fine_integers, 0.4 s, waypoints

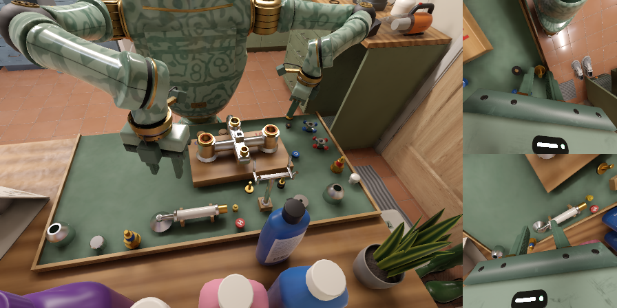R 578 -91 1036, 0 0 -100, 34 94 0, 43. L 315 305 939, -9 -12 -99, -82 57 1, 24. Base. Camera 892 -19 1440, -63 13 -76, 17 98 3
57801,-9055,103591,5408,30934,69,4296,31478,30507,93885,13967,-26580,980,2364,0,0,0

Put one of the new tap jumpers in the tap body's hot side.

57794,-9053,103597,5409,30944,37,4296,31474,30575,93897,13977,-26588,996,0,9,2,0
